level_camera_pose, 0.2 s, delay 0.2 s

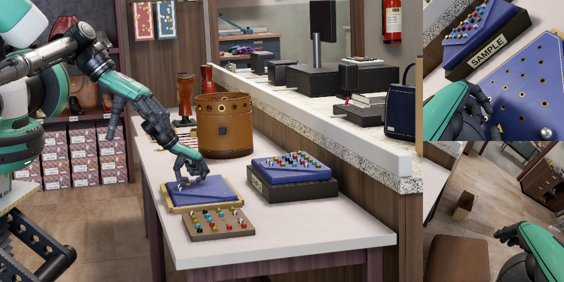R -166 260 1406, 0 100 0, 99 0 -16, 96, tips 15 -12 123, 21 106 124, 4 106 125, -13 107 122, -28 104 102. L -92 554 2112, -1 100 -1, -98 -1 -17, 10, tips 17 -29 103, 17 -66 108, 6 -44 74, -10 -40 66, -22 -40 58. Camera 590, -1 20 98, 100 6 0
R459565602500600500599500484096t500500500i500500500m500500500r500500500l500500500 L477639778499600499402499483010t500500500i500500500m500500500r500500500l500500500

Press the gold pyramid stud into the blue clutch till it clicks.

L477644778499600499401499483013t500503504l500501501
